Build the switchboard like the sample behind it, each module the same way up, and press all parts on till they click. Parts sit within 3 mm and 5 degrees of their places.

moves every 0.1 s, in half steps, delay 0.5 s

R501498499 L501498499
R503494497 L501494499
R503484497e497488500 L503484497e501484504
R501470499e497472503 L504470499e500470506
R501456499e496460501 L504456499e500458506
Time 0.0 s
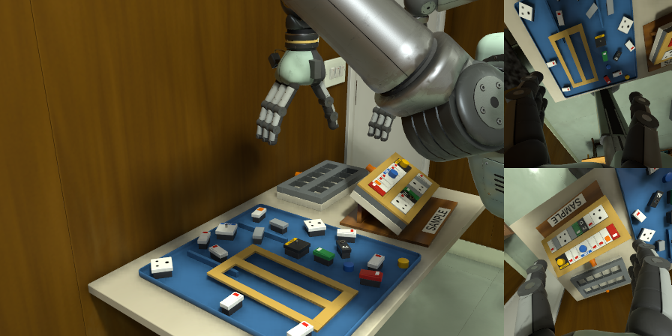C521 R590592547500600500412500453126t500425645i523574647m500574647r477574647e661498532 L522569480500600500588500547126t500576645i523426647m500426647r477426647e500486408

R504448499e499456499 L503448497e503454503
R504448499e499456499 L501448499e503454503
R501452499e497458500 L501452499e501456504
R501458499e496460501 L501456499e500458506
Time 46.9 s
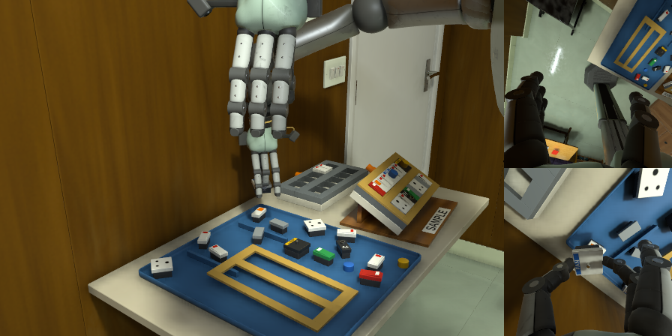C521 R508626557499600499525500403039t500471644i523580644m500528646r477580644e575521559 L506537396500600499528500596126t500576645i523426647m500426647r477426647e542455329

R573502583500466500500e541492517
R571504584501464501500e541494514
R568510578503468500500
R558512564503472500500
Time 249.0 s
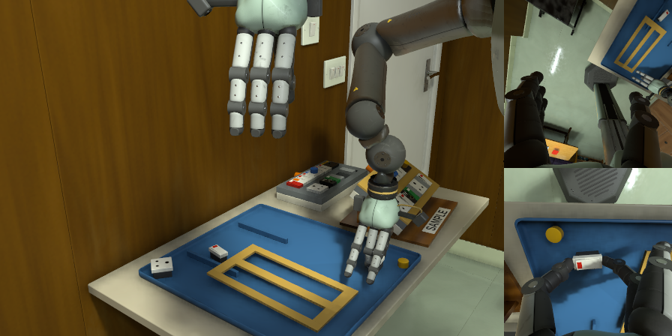C521 R564644484499600499444499417039t500470644i523595636m500527646r477595635e571541551 L506537395500600499528500596126t500576645i523426647m500426647r477426647e542455329

R500412511500498500500i500498501e484424509
R503400530501492499500i500496502r500502499e498400524
R508404553501484499500i500495503e538408544
R511420575500474500500e582418560
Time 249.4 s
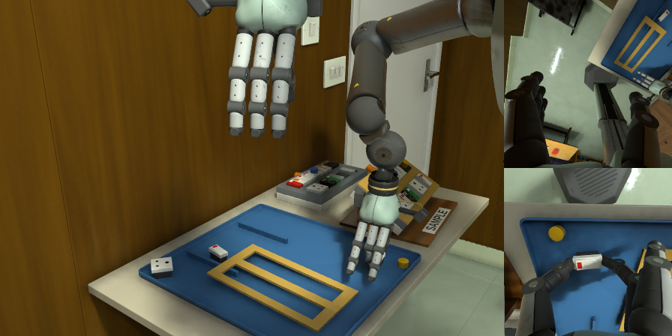C521 R564639484499600499444499417039t500471644i523590639m500527646r477587641e571538552 L506537395500600499528500596126t500576645i523426647m500426647r477426647e542455329

R513436595500468500500i500495502e609426563
R512448606501466499500e628446557
R512460606500464497500e636476545
R512466612500462497500i500496502e643496535
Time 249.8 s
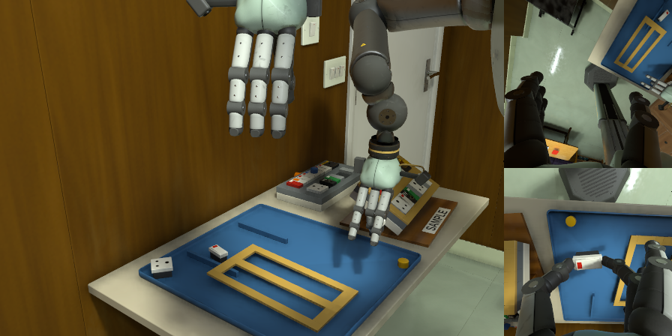C521 R564619490499600499449499414039t500471644i523586641m500527646r477588641e573520558 L506537395500600500527500596126t500576645i523426647m500426647r477426647e542455329

R512474612501462499500e628506519
R511480613501462499500e614510510
R511486613500460500500e596514500
R511490613500460500500
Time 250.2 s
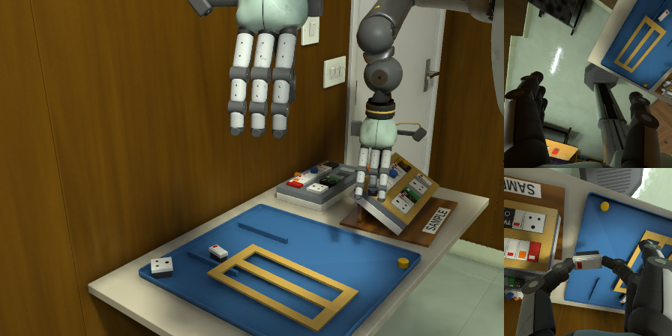C521 R566607512499600499473499404039t500471644i523581644m500527646r477589640e601509571 L506537396500600500528500596126t500576645i523426647m500426647r477426647e542455329

R511494613503460500500
R511498613503460500500
R511502613503460500500
R511506611501460501500
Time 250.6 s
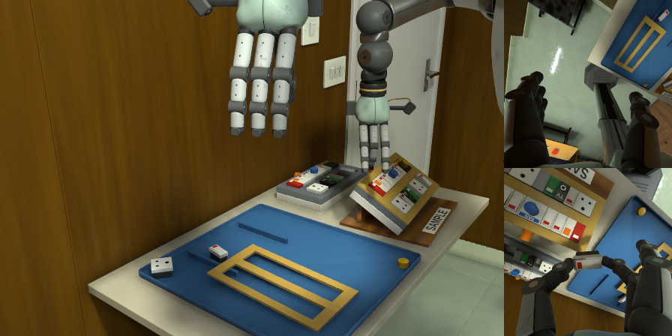C521 R568603537500600498502498400039t500471644i523578645m500527646r477589640e628511573 L506537396500600499528500596126t500576645i523426647m500426647r477426647e542455329

R512512609501460501500
R510518609503460500500
R508524608503462500500
R507532606503462500500
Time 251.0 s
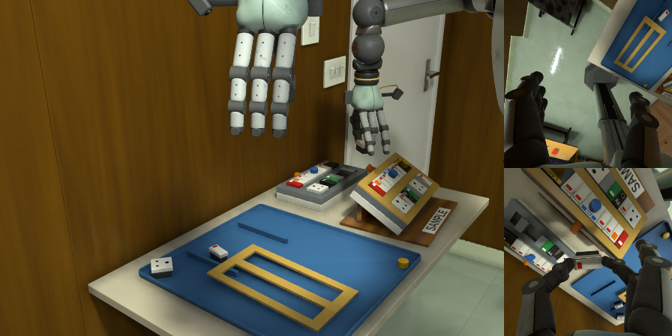C521 R570603563500600499531499405039t500471644i523578645m500527646r477589640e639514572 L506537396500600499528500596126t500576645i523426647m500426647r477426647e542455329

R507544598501464501500
R507560592501468501500
R505568569504474502500
R502570540504484502500
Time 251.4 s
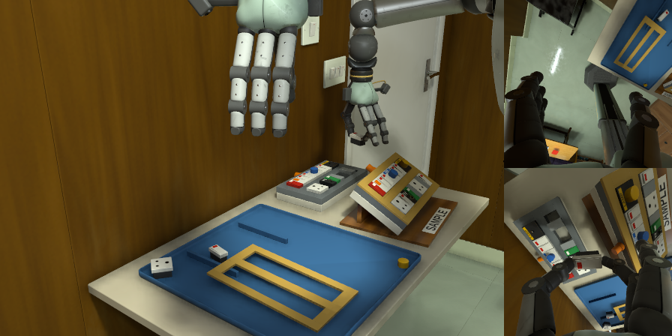C521 R572607589500600499558499418039t500471644i523578645m500527646r477589640e639514572 L506537396500600499527501596126t500576645i523426647m500426647r477426647e542455329

R501562516503492500500
R501544501
R502526496
R500512497
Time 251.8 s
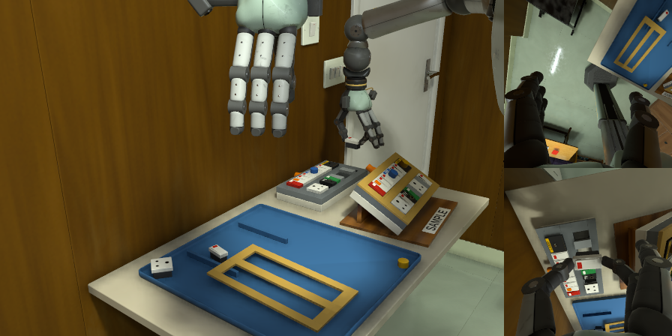C521 R573620609500600499575499434039t500471644i523578645m500527646r477589640e629515573 L506537396500600499528501596126t500576645i523426647m500426647r477426647e542455329

hold
hold
R502498496
hold
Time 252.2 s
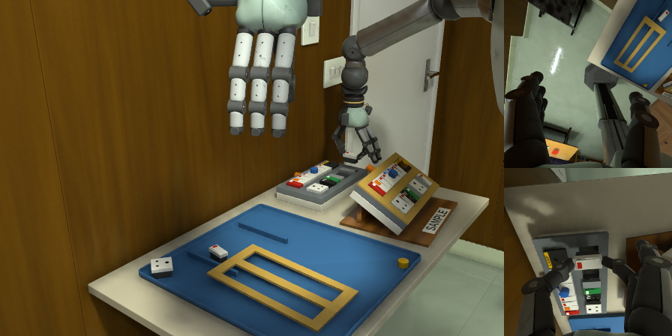C521 R574631611501600500577499437039t500471644i523578645m500527646r477589640e623518573 L506537396500600499528501596126t500576645i523426647m500426647r477426647e542455329

hold
hold
hold
R500494494
hold
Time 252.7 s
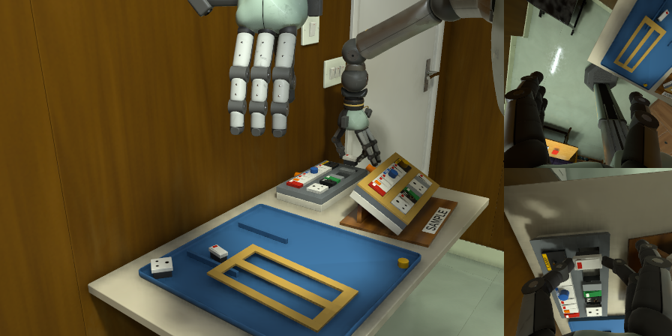C521 R573631611500600500577500437039t500471644i523578645m500527646r477589640e623518573 L506537396500600499528501596126t500576645i523426647m500426647r477426647e542455329

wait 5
R503508497
R504516496
R503516494
R502514496
R500510497
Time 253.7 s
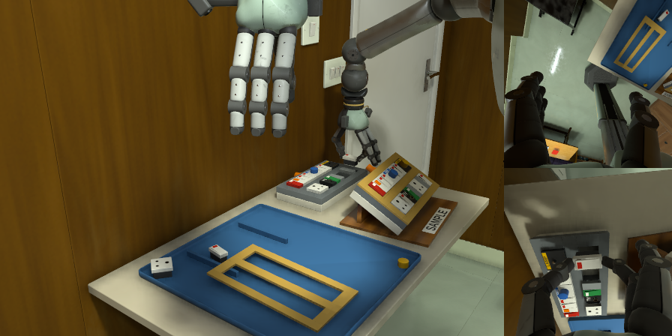C521 R573631611500600500577500437039t500471644i523578645m500527646r477589640e623518573 L506537396500600499528501596126t500576645i523426647m500426647r477426647e542455329

R502508496
R501508499
R501510499
R501512499
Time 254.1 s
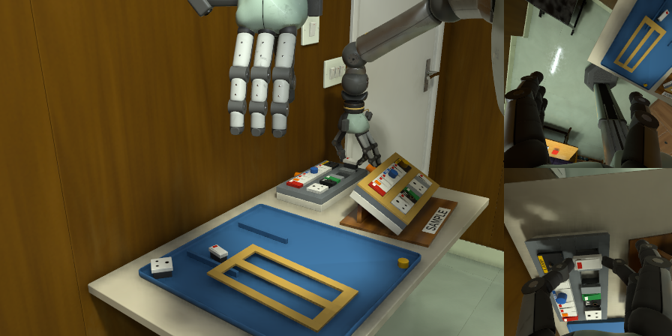C521 R573634611500600500577500437039t500471644i523578645m500527646r477589640e622519573 L506537396500600499528501596126t500576645i523426647m500426647r477426647e542455329

R503512497
R503510497
hold
hold
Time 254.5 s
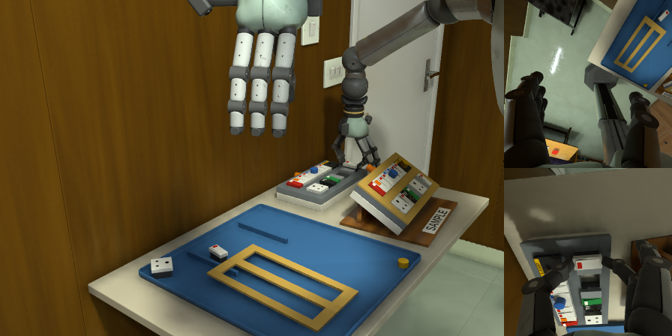C521 R574637611500600500577500437039t500471644i523578645m500527646r477589640e621520573 L506537396500600499528501596126t500576645i523426647m500426647r477426647e542455329

R503502497t500514496m500478493
R501500499t500505499m500492499
R501498499t500499500m500500501
Rm500501500
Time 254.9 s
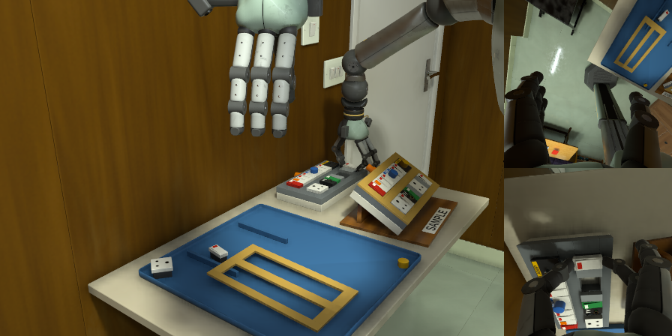C521 R574638611500600500577500437038t500471644i523578645m500527646r477589640e620521573 L506537396500600499528500596126t500576645i523426647m500426647r477426647e542455329

R503498497t500499500
R503494497t500499500m500500499
R503482497t500497500m500502500
R501472499m500502500
R503470497m500501500
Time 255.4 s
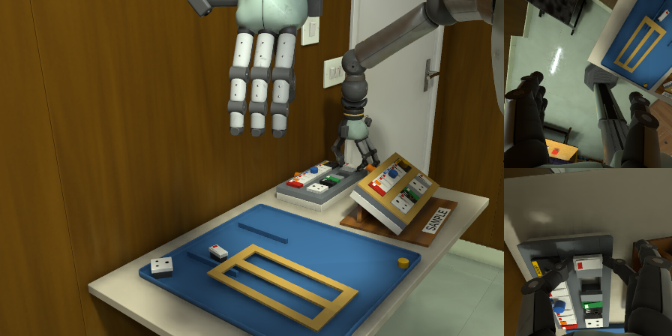C521 R574638611500600500577500437042t500469644i523578645m500529647r477589640e620521573 L506537396500600499528501596126t500576645i523426647m500426647r477426647e542455329

R502476496i500512493m500501500r500507495
R502486496i500518489m500501500
R501494499i500519488
Ri500514490r500505496
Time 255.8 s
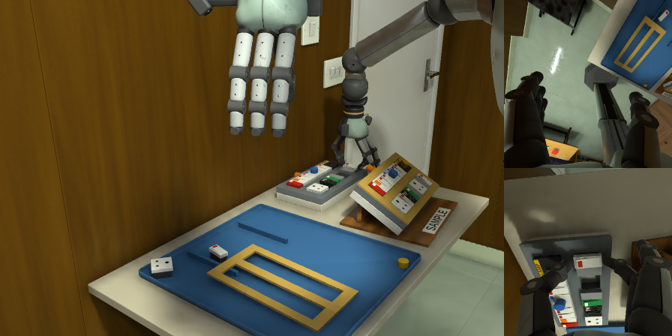C521 R574635611500600500577500437046t500467644i523578645m500531646r477589640e622520573 L506537396500600499528501596126t500576645i523426647m500426647r477426647e542455329

Rt500499501i500509493m500501501r500505496
Rt500501501i500506495m500499501r500507494
R502498496500500503500t500505500m500495500
R502498496503500506500t500508500m500491500r500504496
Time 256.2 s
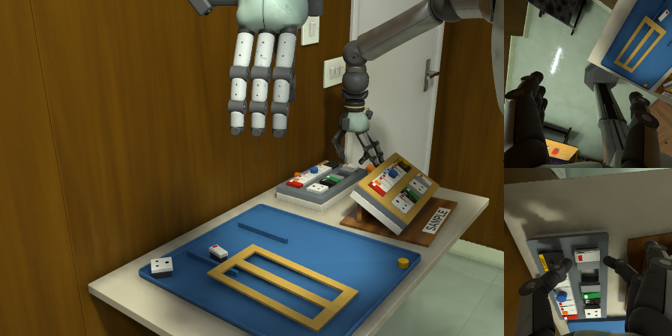C521 R574632611500600500577500437047t500466644i523593636m500531646r477595636e623519573 L506537396500600499528501596126t500576645i523426647m500426647r477426647e542455329

R503498497505500506500t500511500m500489500
R502498496504500504500t500512500m500489500
R502498496504500504500t500503500i500500501m500496499
R500498497504500504500t500506498i500497503m500491497r500501499
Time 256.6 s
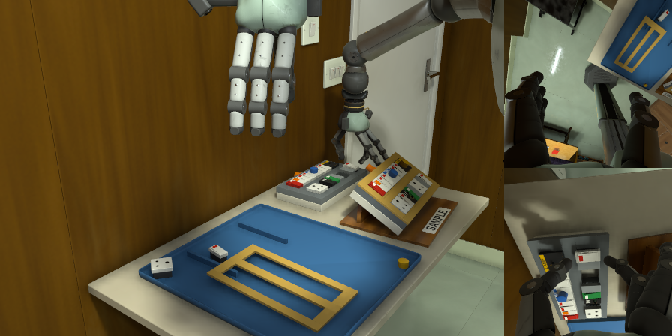C521 R574633611500600500577500437046t500467645i523602629m500531647r477600631e624519573 L506537396500600499528501596126t500576645i523426647m500426647r477426647e542455329

R503498497503500503500t500502500i500499500m500497500r500504496
R503498497t500501500m500500501r500504496
Rt500503500i500502498m500497500r500504497
Rt500500501i500504497m500500501r500505496
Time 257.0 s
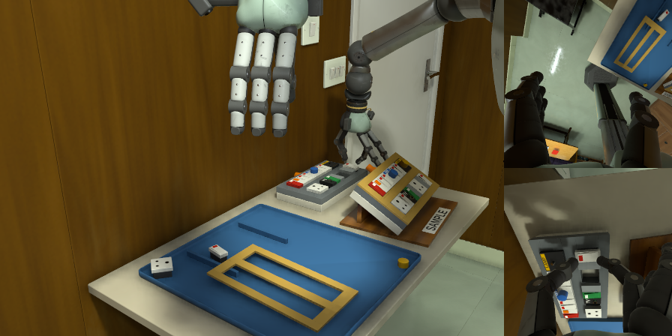C521 R574633610496600503577505437024t500478645i523603629m500519647r477599633e628518573 L506537396500600499528501596126t500576645i523426647m500426647r477426647e542455329

R500500497t500500501m500499500
Rt500503499i500502498m500495498r500501499
R503508497t500502500i500502498m500501500r500501499
R503516497i500501499
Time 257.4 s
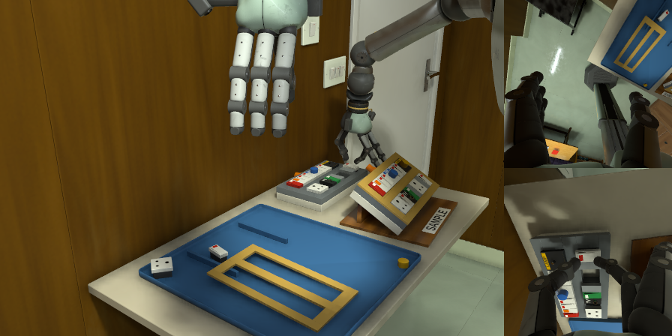C521 R574633610495600504577507437019t500480644i523599633m500516646r477599633e629518573 L506537396500600499528501596126t500576645i523426647m500426647r477426647e542455329

R501526499r500502498
R500530497
R502530496
R500524497t500502499m500500501
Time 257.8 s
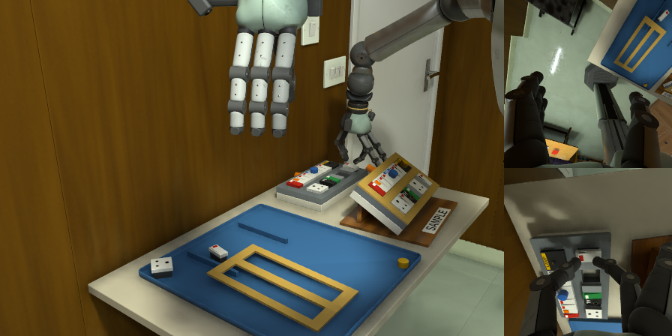C521 R574634610495600504577507437014t500481645i523601630m500513645r477601631e629518573 L506537396500600499528501596126t500576645i523426647m500426647r477426647e542455329

Rt500505499i500496503m500495500r500499500
R501524499t500508498i500494505m500491498r500496503
Rt500508498i500494505r500494505
Ri500494505r500495504
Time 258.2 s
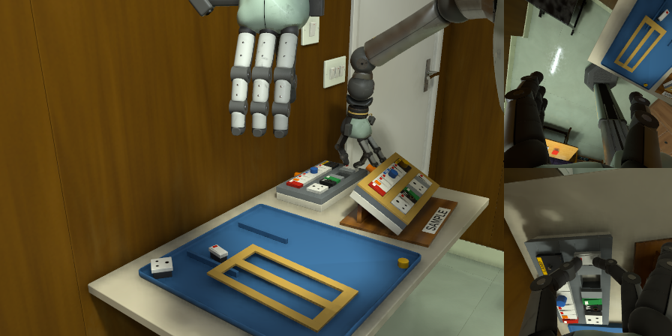C521 R574636610494600505577508437015t500482644i523602629m500514644r477600631e627519573 L506537395500600500528500596126t500576645i523426647m500426647r477426647e542455330

R506518495i500495504r500498501
R507494493t500500501i500499501m500503502r500501499
R506466492t500492502i500505496m500513504r500504497
R502436490499494499500t500488502i500509493m500518504r500513490
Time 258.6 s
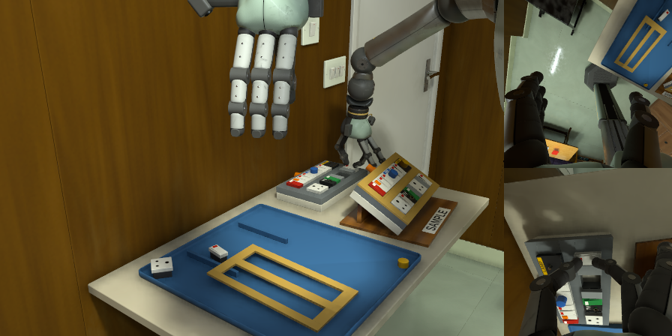C521 R573637611493600506577509437007t500485643i523597633m500509642r477594637e626520573 L506537395500600500528500596126t500576645i523426647m500426647r477426647e541455330

R499422479499488499500t500488502m500516503
R492424447499470499500r500508494
R484436416499452499500
R483454400497444497500r500502498
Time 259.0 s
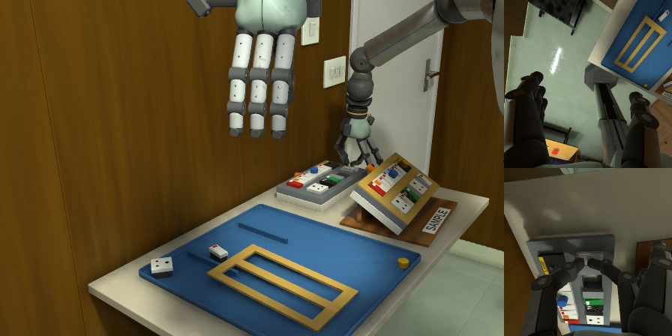C521 R573634611494600505577507437008t500485643i523595636m500510644r477590639e628519573 L506537396500600499527501596126t500576645i523426647m500426647r477426647e542455330

R486470395499442496500r500502498
R490478391499440496500
R493484388499440496500
R496490385499440496500
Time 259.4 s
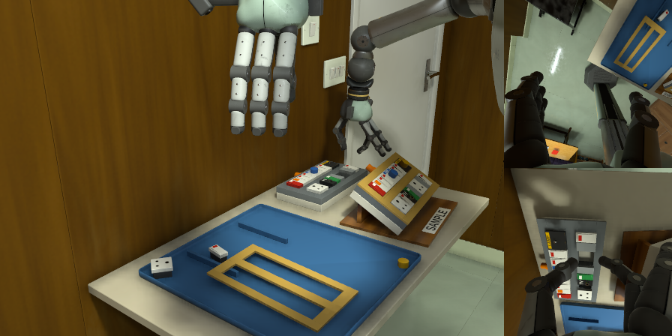C521 R571619600494600503589506455034t500474645i523602630m500525647r477601631e637516572 L506537396500600499527501596126t500576645i523426647m500426647r477426647e542455329

R498492384499442496500
R502498385499444496500
R503502387500446497500e463496505 Le500500500
R507504388500448497500e453494506
